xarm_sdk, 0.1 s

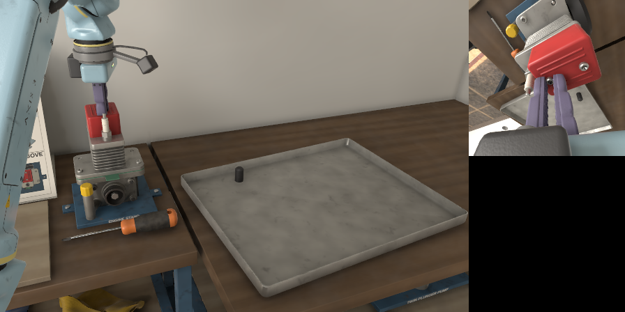R 553 -192 206, 0 0 -100, 96 -29 0, 7. Base. Camera -201 -146 507, 81 -33 -48, -36 -93 3
arm.set_servo_cartesian([552.8, -192.1, 206.5, -179.9, 0.2, 73.4])
arm.set_gripper_position(88)
base.move(0.0, 0.0, 0.0)

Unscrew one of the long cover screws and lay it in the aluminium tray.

arm.set_servo_cartesian([553.1, -193.2, 204.5, -179.8, -0.2, 99.9])
arm.set_gripper_position(1)
base.move(0.0, 0.1, 0.0)
